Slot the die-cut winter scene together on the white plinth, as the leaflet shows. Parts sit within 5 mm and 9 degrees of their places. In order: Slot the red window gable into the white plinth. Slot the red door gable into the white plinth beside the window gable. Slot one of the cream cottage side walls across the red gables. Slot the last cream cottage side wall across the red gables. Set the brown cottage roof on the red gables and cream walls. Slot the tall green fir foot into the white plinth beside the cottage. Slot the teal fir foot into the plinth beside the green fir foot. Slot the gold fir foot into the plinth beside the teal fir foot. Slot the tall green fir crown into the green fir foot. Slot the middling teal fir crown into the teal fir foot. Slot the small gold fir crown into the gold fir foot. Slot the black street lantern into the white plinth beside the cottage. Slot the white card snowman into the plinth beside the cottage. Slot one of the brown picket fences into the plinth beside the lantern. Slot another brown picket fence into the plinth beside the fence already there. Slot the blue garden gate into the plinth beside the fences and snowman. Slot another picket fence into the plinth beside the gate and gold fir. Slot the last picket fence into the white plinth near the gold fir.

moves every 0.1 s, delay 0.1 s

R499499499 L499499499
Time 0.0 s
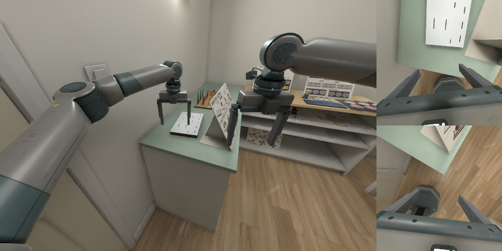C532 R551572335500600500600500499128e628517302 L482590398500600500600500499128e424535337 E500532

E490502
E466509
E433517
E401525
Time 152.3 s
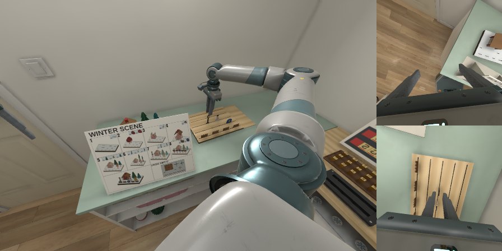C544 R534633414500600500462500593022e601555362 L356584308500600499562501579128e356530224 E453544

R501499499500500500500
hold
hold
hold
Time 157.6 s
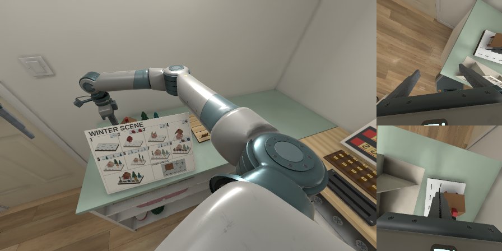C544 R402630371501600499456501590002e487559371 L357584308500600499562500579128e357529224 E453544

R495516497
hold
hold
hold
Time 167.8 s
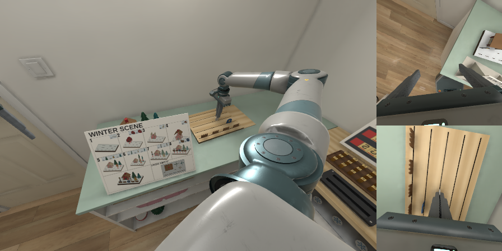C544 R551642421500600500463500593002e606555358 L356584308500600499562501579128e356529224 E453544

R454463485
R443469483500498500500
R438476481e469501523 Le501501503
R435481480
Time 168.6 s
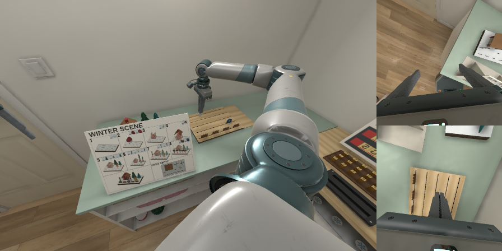C544 R514626410500600500460500592002e587555371 L356584308500600499562501579128e356529224 E453544

R432489479500498500500
R432489479e445498522
R433489479e443496520
R433489479500499501500e441494518
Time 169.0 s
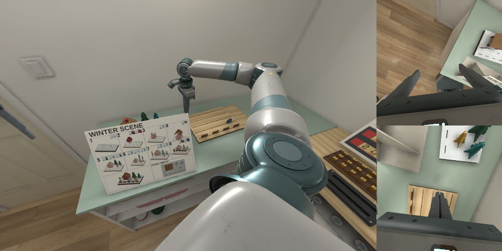C544 R491623404501600500459500591002e570555379 L357584308500600499562501579128e357529224 E453544

R432489479500499501500e439496515
R432490479
R432492479500499501500
R432495479500498501500
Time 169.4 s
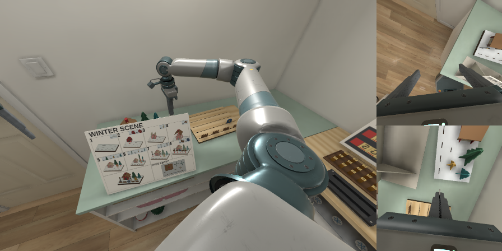C544 R469620398500600500458500591002e550554383 L357583308500600499562501579128e357529224 E453544

R432500479
R433505479
R437516480
R443526482501499500500e441511494
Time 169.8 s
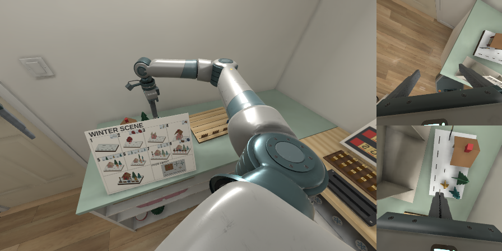C544 R446621391500600499457501590002e529555384 L357583308500600499562501579128e357529224 E453544

R458539486
R473545491
R488541495500499501500
R496532497
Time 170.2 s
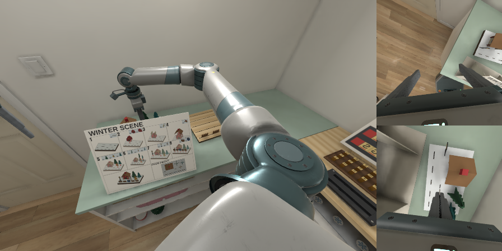C544 R433632387501600500456500590002e517560382 L357582308500600499562500579128e357529224 E453544

R500519499
hold
hold
R500500499
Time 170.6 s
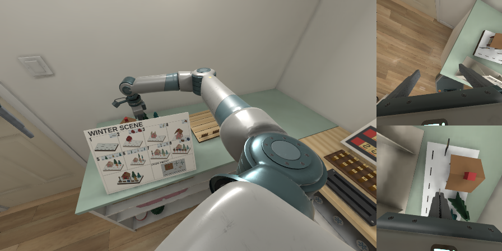C544 R432639387500600500455500589002e517563382 L357582308500600499562501579128e357529224 E453544

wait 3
R501499499
hold
R502499499
hold
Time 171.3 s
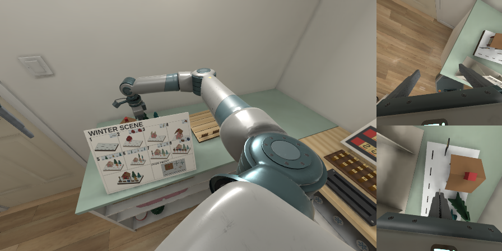C544 R432639387500600500455500589002e517563382 L357582308500600499562501579128e357529224 E453544

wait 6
R500499499
R499501500
R499503500
R500505500
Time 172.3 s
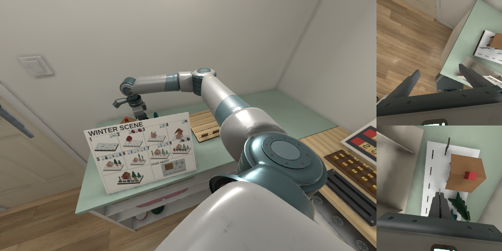C544 R432639387500600500455500589002e517563382 L357582308500600499562501579128e357529224 E453544

R500506499
R501506499
R501506499
R501506499
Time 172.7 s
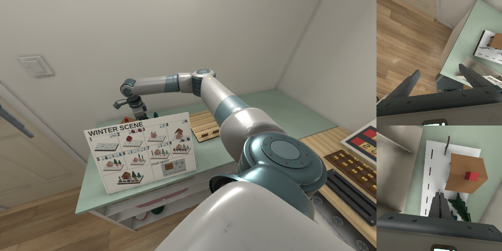C544 R432641387500600500455500589002e517564382 L357582308500600499562501579128e357529224 E453544

hold
hold
hold
hold
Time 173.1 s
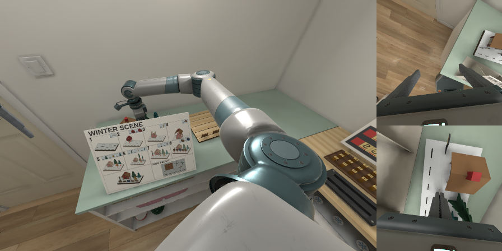C544 R432643387500600500455500589002e517565381 L357582308500600499562501579128e357529224 E453544

R500499499501500500520
hold
hold
hold
hold
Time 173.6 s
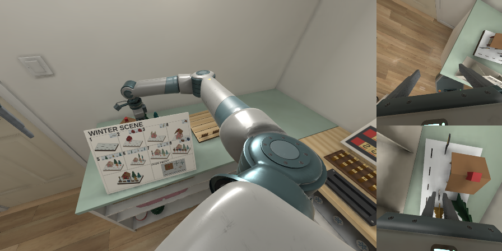C544 R432643387500600500455500589022e517565381 L357582308500600499562501579128e357529224 E453544

R501498499
R501497499
hold
R500491499
R500482499
R501470499
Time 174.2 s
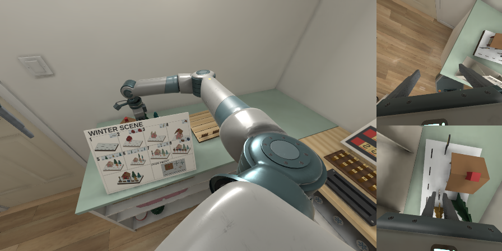C544 R432641387500600500455500589022e517564381 L357582308500600499562501579128e357529224 E453544

R503460499
R513456499500501500500
R529458500
R545465500e541481506
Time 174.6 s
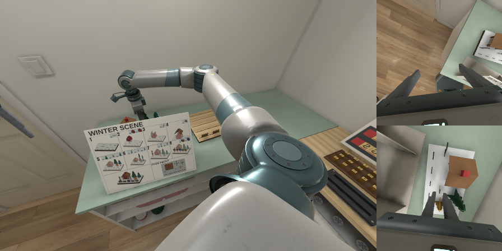C544 R436628387500600501456499590022e522558383 L357582308500600499562500579128e357529224 E453544

R558473501499501500500
R564480500
R567485499499502499500
R568489499
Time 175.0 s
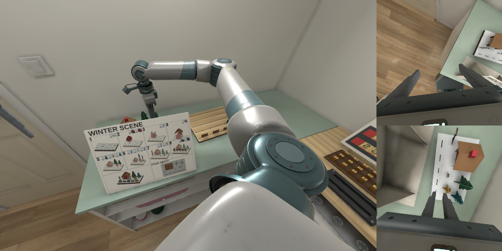C544 R455620388499600500457499590022e541554384 L357582308500600499562500579128e357529224 E453544

R569491497500502499500
R569492496
R569492495
R569493495499501499500
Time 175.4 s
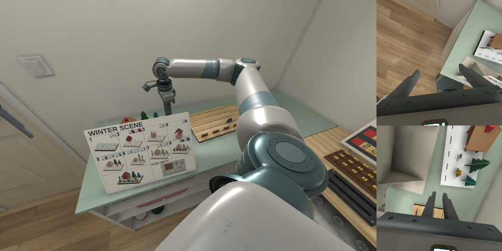C544 R478617387499600501458499591022e563553381 L357582308500600499562501579128e357529224 E453544

R569493494499501499500
R568494493499502499500
R568496492
R567503491
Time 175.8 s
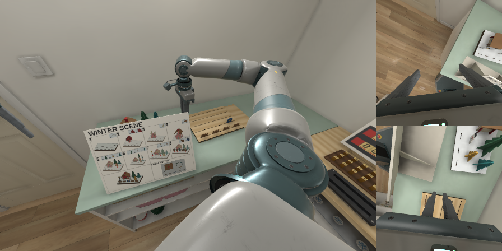C544 R500616386500600500460500592022e585553373 L357582308500600499562501579128e357529224 E453544

R565513491500501500500
R557527491500502500500
R547541492
R534550494
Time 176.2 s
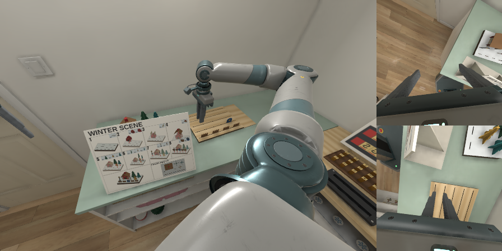C544 R520623383499600500461500592022e602554361 L356582308500600499562501579128e356529225 E453544

R521553495500501499500
R511547497
R505537498
R502524498
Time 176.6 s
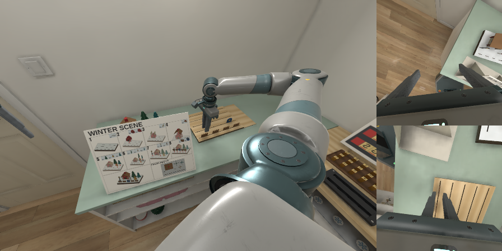C544 R525640382500600500462500593022e605555359 L356582308500600499562501579128e357529224 E453544

R501513498
hold
R500500499
hold
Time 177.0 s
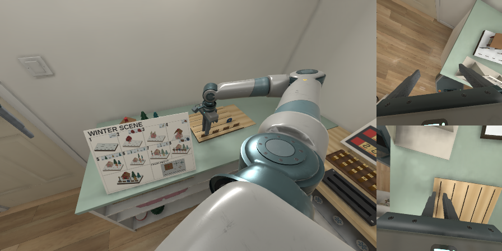C544 R526643382500600500462500593022e605556359 L356582308500600499562501579128e357529224 E453544

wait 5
R500504499e496495503 Le499497501
R499509499
R499515499
R500517498
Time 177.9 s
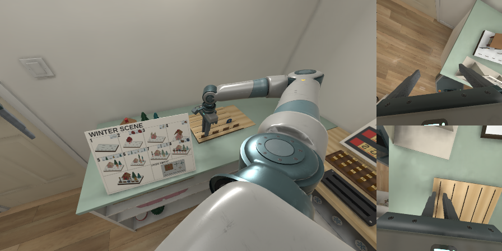C544 R525648382500600500462500593022e604557360 L356584308500600499562501579128e356530224 E453544

R500514499
R500509499
hold
hold
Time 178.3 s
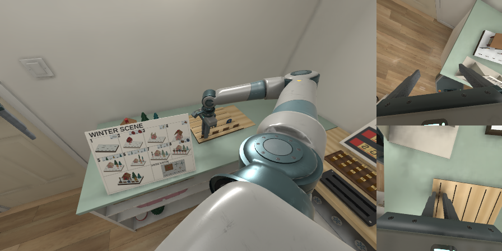C544 R525652382500600500462500593022e603557361 L356584308500600499562501579128e356530224 E453544

hold
R500499499500501500478
hold
hold
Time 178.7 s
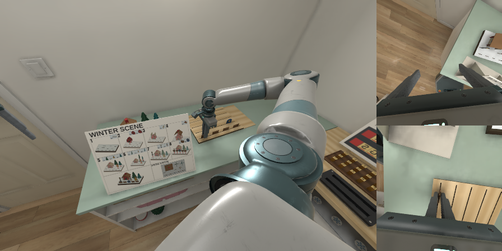C544 R525652382500600500463500593002e603557361 L356584308500600499562501579128e356530224 E453544

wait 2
R500498499
R500496499
R500487499
R500475499
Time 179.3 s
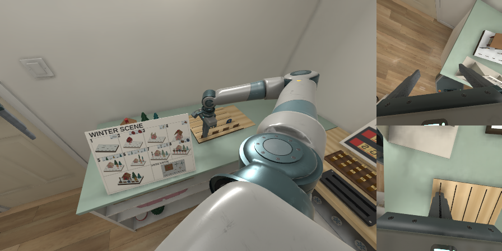C544 R525651382500600500463501593002e603557361 L356584308500600499562501579128e356530224 E453544

R500458499
R499445499
R495436499500499500500
R491433499
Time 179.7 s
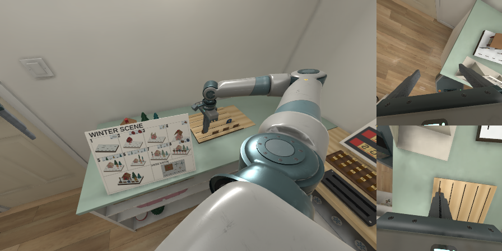C544 R525635383500600500463500593003e606555359 L356584308500600499562501579128e356530224 E453544

R483434499
R475436500
R466440500499498499500
R459444500
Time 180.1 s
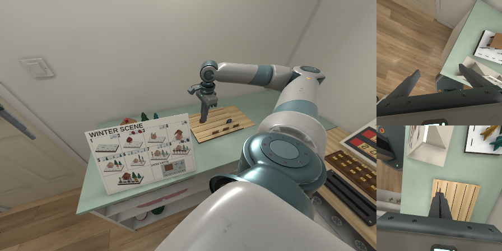C544 R518614383500600500462500593003e600554363 L356584308500600499562501579128e356530224 E453544

R451451500e448492533 Le501500502
R446457499
R441463498500499500500
R438468497499499500500
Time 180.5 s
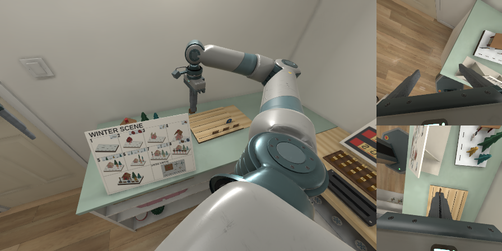C544 R501599383501600499461501592003e583551373 L357584308500600499562501579128e357529224 E453544

R436473495
R435477494499499500500
R433481492500499500500
R432484491500499500500e431483512
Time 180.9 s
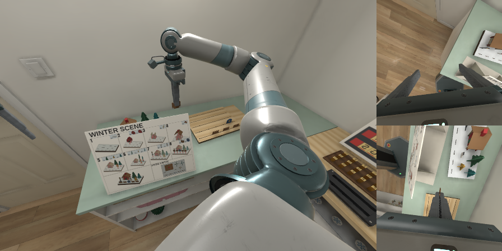C544 R480591382501600497460503591002e561547381 L357584308500600499562501579128e357529224 E453544

R432487489500499500500e432479508
R433490487500499500500e433480504
R433493485
R433496484500499501500
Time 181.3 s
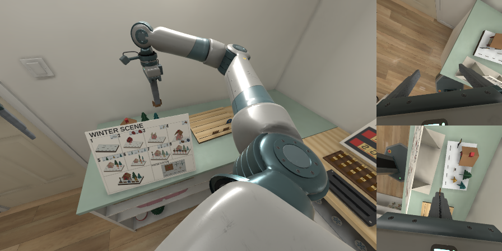C544 R457588379502600497459504591002e538541383 L357584308500600499562501579128e357529224 E453544

R433500483
R434504481500499500500
R435510480500499500500
R437516479500499500500e437504486
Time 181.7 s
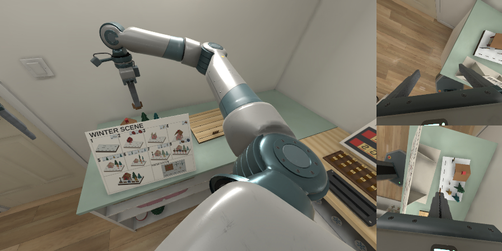C544 R435590373503600496458505590002e516541381 L357584308500600499562501579128e357529224 E453544

R441525478e442509485
R446533479500499501500e449515485
R455544481500499501500e455521486
R463552484
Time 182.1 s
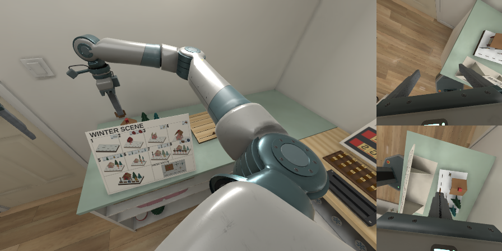C544 R416600367503600496457505590002e499544376 L357584308500600499562501579128e357529224 E453544

R475560489500499501500
R484564493
R493567496
R498567498
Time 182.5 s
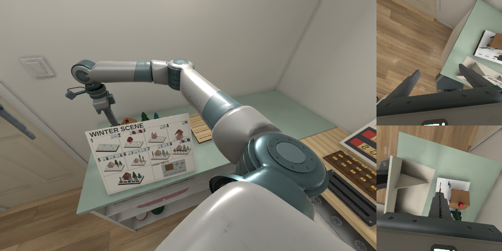C544 R409620364503600495456505590002e492555374 L357584308500600499562500579128e357529224 E453544

R500563499
R501556499
R501545499
R501534499
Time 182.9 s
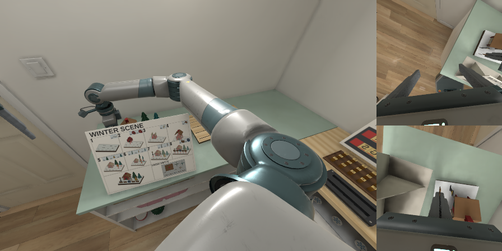C544 R409640364503600495456505590002e492566373 L357584308500600499562500579128e357529224 E453544

R501521499
hold
hold
hold
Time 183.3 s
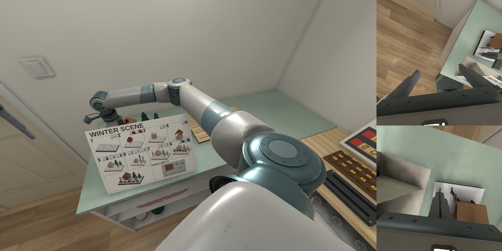C544 R409645364502600496456505590002e492570373 L357584308500600499562500579128e357529224 E453544

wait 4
R501500499
R501502499
R501504499
R501505499
R501506499
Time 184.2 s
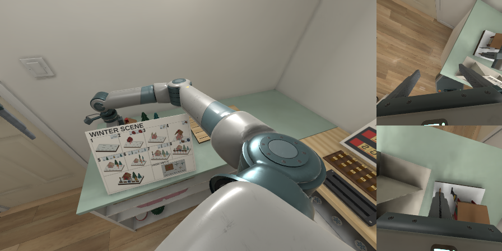C544 R409646364502600496456505590002e492570373 L357584308500600499562500579128e357529224 E453544

R501506499
R501506499
R501505499
hold
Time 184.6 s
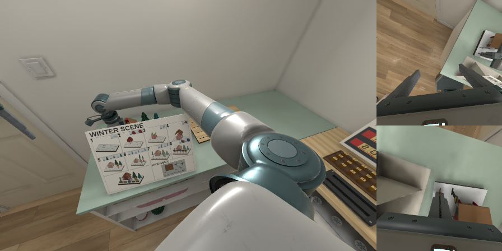C544 R409649364502600496456505590002e492572372 L357584308500600499562500579128e357529224 E453544

hold
hold
hold
R501499500500500500520
hold
